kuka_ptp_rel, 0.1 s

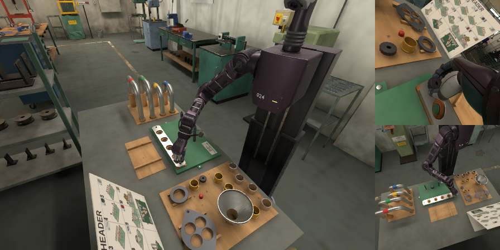R joints -4 45 -22 109 31 -49 13, 404 -221 57, 0 1 -100, 95 32 0, 26, tips 13 19 104, 20 57 106, 5 58 105, -8 34 48, -18 34 44. Torso joints 762. Base. Camera 785 266 741, -53 -60 -60, -76 65 1

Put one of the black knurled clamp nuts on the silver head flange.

GRIP(10.9)
